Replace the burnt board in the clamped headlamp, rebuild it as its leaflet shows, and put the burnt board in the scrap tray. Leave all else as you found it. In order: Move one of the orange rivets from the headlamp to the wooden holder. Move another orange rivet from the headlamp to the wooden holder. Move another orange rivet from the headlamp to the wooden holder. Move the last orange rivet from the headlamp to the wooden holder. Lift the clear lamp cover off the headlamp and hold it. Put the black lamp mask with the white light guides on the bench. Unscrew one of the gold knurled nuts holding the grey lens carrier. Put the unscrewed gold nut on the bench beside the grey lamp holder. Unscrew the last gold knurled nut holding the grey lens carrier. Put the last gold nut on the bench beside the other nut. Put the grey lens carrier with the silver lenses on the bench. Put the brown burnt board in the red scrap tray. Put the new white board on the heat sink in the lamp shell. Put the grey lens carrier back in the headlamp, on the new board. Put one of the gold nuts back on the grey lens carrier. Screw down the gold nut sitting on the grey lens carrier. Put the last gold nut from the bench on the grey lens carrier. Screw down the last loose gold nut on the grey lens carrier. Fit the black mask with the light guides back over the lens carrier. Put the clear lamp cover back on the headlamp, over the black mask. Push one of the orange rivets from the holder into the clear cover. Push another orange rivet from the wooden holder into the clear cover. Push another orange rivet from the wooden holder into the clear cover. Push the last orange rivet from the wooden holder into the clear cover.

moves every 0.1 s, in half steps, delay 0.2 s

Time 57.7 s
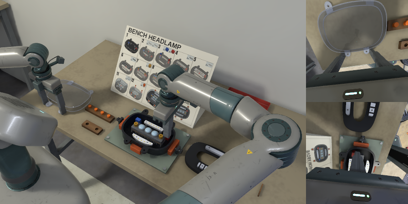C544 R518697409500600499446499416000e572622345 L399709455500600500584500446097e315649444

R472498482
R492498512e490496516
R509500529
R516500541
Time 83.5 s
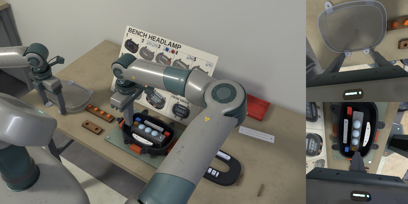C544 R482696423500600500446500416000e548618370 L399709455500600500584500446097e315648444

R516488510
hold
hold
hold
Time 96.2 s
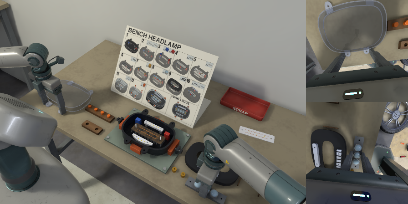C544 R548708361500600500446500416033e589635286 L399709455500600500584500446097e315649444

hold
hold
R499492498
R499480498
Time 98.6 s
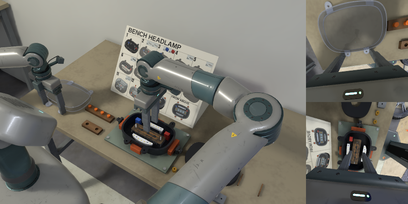C544 R501688414500600499446500416041e562613353 L399709455500600500584500446097e315649444

R498564501
R499554498
R499538498
hold
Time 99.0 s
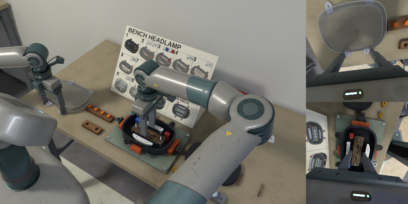C544 R500698416500600500446500416041e561619358 L399709455500600500584500446097e315649444

hold
hold
hold
hold
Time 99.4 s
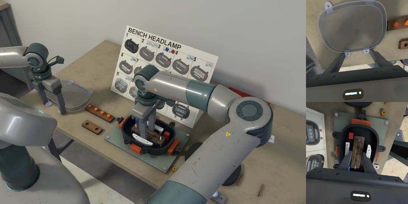C544 R499702416500600500446500416041e561622359 L399709455500600500584500446097e315649444

hold
R500498496
hold
hold
R501498497
hold
hold
R501498497500500500460
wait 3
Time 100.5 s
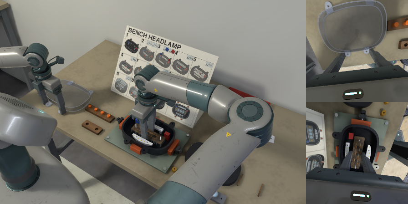C544 R500702416500600500446500416037e562622359 L399709455500600500584500446097e315649444

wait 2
R501486497e497488499
R501470497
R501448497
R503434497
R520430495
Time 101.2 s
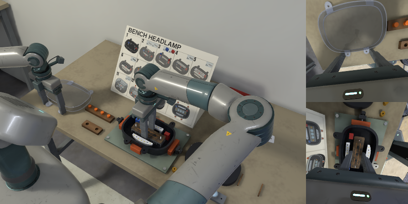C544 R500700416500600500446500416037e561620358 L399709455500600500584500446097e315649444

R542438496502500499500
R576458494505500498500
R607480493506502495500
R628494492508502494500e553510428
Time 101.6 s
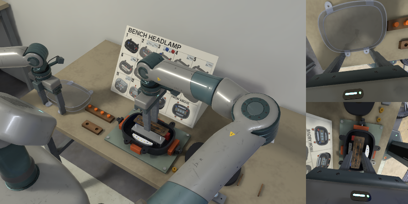C544 R504689416500600501446501416037e562615355 L399709455500600500584500446097e315648444

R639500491508502494500
R641502491508502494500
R641502491508502494500
R640502489507502492500
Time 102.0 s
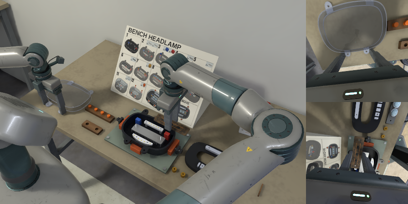C544 R524688415503600505445506416037e570616343 L399709455500600500584500446097e315649444

R641502491507502492500
R641502495507502492500e531522442
R640502504508502494500e524518452
R637502521510502493500
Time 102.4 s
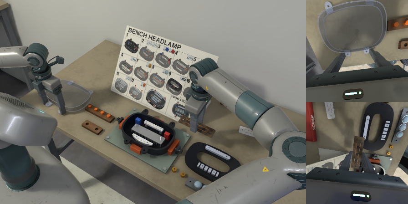C544 R547689414506599509445511417037e578620331 L399709455500600500584500446097e315649444

R632500539510504493500
R620502561509504491500
R609502580509502491500
R599502596509502491500
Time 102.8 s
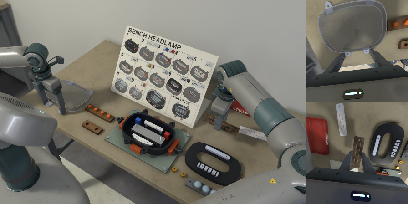C544 R569689418509599514444517419037e581623325 L399709455500600500584500446097e315649444

R590500606510502493500
R586500610510502493500
R584500611510502493500
R580502608509502491500
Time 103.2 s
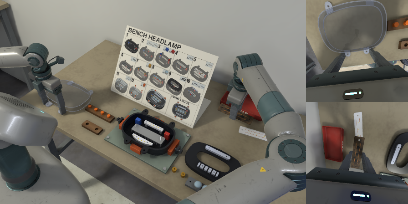C544 R586690434512598518443521420037e579627334 L399709455500600500584500446097e315649444

R577502606509502491500
R567508594509502491500
R557518582510502493500
R544528563508502494500
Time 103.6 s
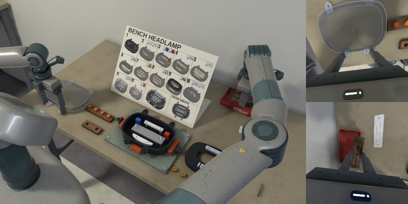C544 R599690451515596522443526422037e570632351 L399709455500600500584500446097e315649444

R528534538
R513532518
hold
R498510501
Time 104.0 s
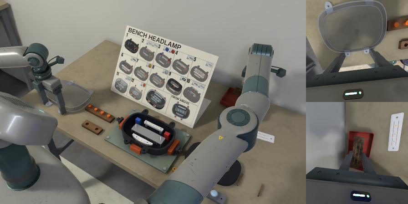C544 R607695461518595525443530423037e559637367 L399709455500600500584500446097e315649444

hold
hold
hold
hold
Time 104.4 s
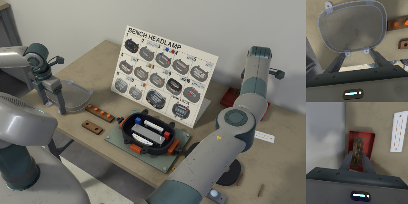C544 R607697462518595525444531423037e558639368 L399709455500600500584500446097e315649444

hold
hold
hold
R497496493
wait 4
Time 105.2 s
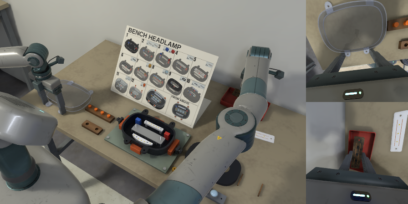C544 R607697462518595525444531423037e559639367 L399709455500600500584500446097e315649444

R491502495496496502500
R487510495495492504500
R484528494495492504500
R489542494
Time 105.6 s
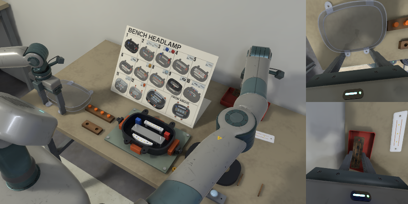C544 R606697462517595525444530423037e559639368 L399709455500600500584500446097e315649444

R493544494498498501500
R498536495
R498520495
hold
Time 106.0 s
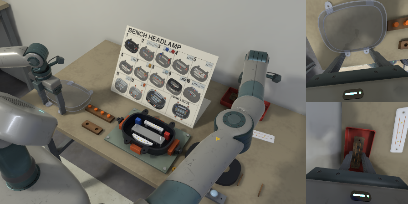C544 R605704462515596523446528420037e558642369 L399709455500600500584500446097e315649444

hold
hold
R500500496500500500510
R500498496500500500506
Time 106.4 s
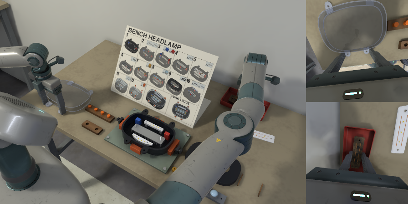C544 R604706462515596523446528420037e558644368 L399709455500600500584500446097e315649444

hold
hold
hold
hold
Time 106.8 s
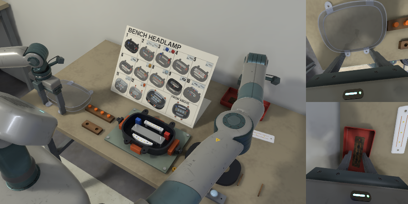C544 R605706462515596523446527420043e558644369 L399709455500600500584500446097e315649444

hold
R498488496
R498472496
R499444494
R498424486500498500500
R502428455495494502500
R503450420488490508500
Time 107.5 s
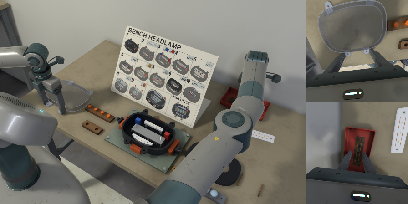C544 R605704462515596523446527420043e557642369 L399709455500600500584500446097e315649444

R509480386481486511500
R510502368478482514500
R511512361475480513500
R510518359474480514500e552498426
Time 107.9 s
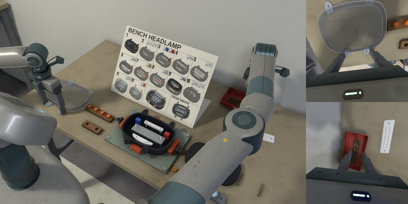C544 R605693452512598518449522417043e564636362 L399709455500600500584499446097e315649444

R508530373475482513500
R506542394479484512500
R502546428
R503540459
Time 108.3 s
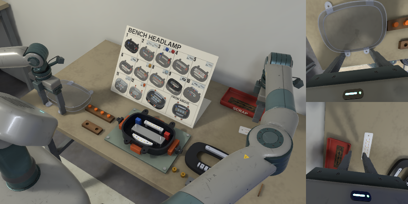C544 R607696431504600506458507410043e574635347 L399709455500600500584500446097e315649444

R501526482
hold
R500504496
hold
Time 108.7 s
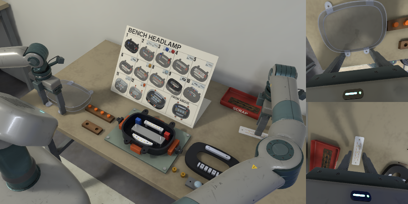C544 R608702422501600500462501408043e578638342 L399709455500600500584500446097e315649444

R500500496
hold
hold
hold
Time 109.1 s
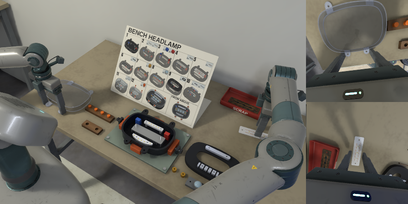C544 R608704422500600500462500408043e578638341 L399709455500600500584500446097e315649444

hold
hold
R502500499
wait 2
R499498498
hold
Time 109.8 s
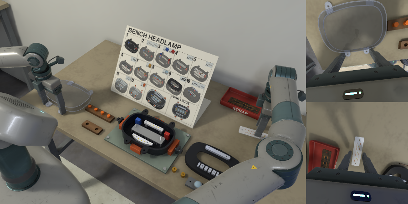C544 R608704422500600500462500408043e578638342 L399709455500600500584500446097e315649444

hold
R498510496500500500503
R498522496
R498532496
R498532496
R498522496
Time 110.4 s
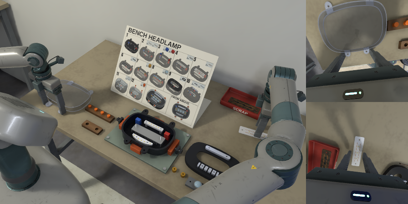C544 R608705422500600500462500408046e578639342 L399709455500600500584500446097e315649444

hold
hold
hold
R498502496501500502460
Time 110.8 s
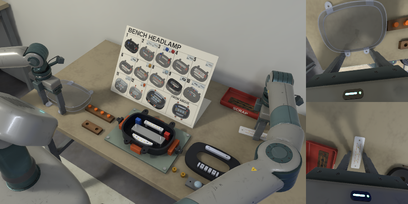C544 R608709422500600500462500408046e578641342 L399709455500600500584500446097e315649444

R498502496501500502460
R499502498500500500460
R501502497500500500490
R501502497500500500490
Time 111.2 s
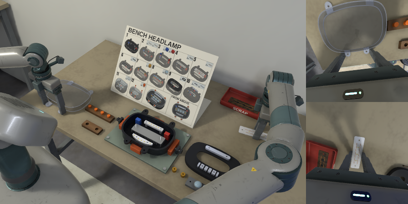C544 R608709422500600500462500408037e578641341 L399709455500600500584500446097e315649444

R501502497500500500490
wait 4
R501490497
R498474496
R497444497
R488420497
R459420492500502500500
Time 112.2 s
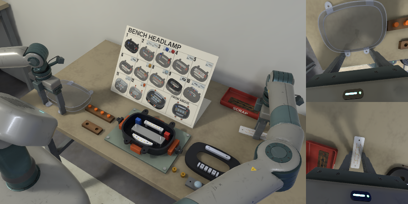C544 R608709422500600500462500408037e578641342 L399709455500600500584500446097e315649444

R424436488500504500500
R394460485500506500500
R376476484501506502500
R365486483499506503500e506478475
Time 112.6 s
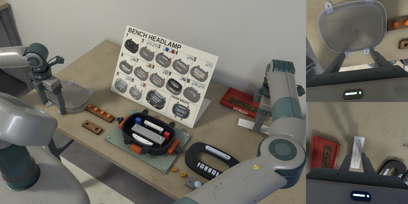C544 R604698422500600500461500408037e578634339 L399709455500600500584500446097e315649444

R361490484499506503500e501478484
R361490484499506503500
R361492484499506503500
R362490486499506503500
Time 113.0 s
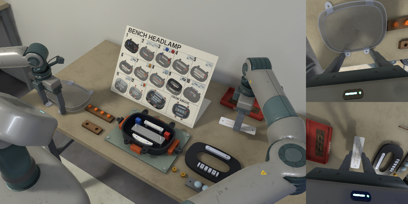C544 R582694419501600500458501409037e580630334 L399709455500600500584500446097e315649444

R361490489499506503500
R362490491501506502500
R360492492501506502500e476478535
R362490493501506502500
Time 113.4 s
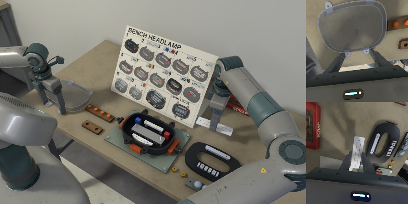C544 R562693418501600500455500411037e579627335 L399709455500600500584500446097e315649444

R362490493499506503500
R363490494499506503500
R361492493499506503500
R362490493501506502500
